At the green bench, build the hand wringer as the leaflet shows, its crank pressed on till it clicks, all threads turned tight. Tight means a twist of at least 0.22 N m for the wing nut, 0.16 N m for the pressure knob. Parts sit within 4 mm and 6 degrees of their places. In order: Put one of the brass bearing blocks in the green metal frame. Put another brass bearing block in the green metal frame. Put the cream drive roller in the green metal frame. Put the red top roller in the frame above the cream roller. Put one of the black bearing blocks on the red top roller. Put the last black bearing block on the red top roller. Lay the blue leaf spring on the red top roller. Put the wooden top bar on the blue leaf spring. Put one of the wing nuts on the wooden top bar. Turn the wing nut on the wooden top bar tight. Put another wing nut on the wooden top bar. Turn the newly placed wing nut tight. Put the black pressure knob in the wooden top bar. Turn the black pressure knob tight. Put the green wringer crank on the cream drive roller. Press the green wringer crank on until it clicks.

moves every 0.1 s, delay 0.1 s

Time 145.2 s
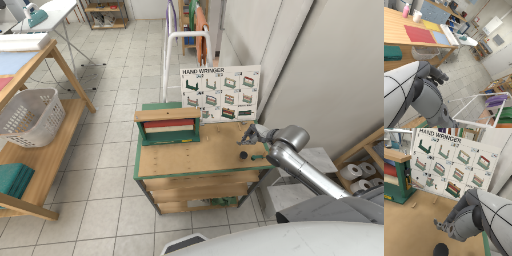C551 R559660357463593500499500600000t519550632i517562637m507549568r489546560e625621256 L407528344548539578586463466104t509510633i525388635m506387635r489387631e350535241 E483552

R444482500t503534479i513446461
R444482503499498501500t503534479
R444482504t503533480
R444482505t502533480
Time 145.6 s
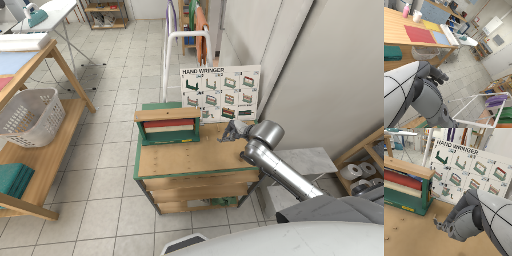C551 R533652357463593499497500600000t519550632i517562637m507549568r489546560e608632271 L407528344548539578586463466104t509510633i525388635m506387635r489387631e351535241 E483552

R444482505500499500500t502533480
R445482504500498500500t502533480
R445482504t502533480
R445482505t502532480i513445460
